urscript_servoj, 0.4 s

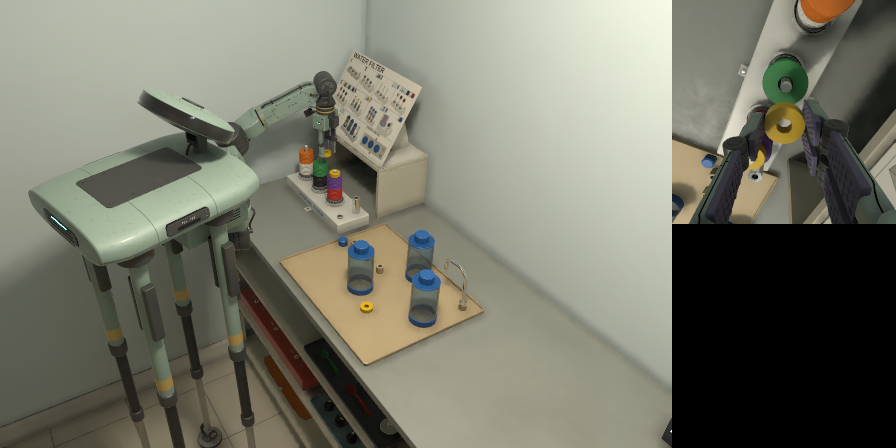R joints -55 110 69 79 -107 -113 49, 740 114 217, 0 0 -100, 98 18 0, 36. Torso joints 608. Base. Camera -617 -1264 1243, 59 57 -57, 70 -72 0
servoj([-0.9644, 1.9209, 1.2064, 1.3833, -1.8732, -1.9735, 0.8478])
rq_move(180)
set_torso([0.608])
set_base([0.000, 0.000, 0.0000])

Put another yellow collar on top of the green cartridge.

servoj([-1.0224, 1.9446, 1.2611, 1.3913, -1.9062, -1.9218, 0.9060])
rq_move(191)
set_torso([0.607])
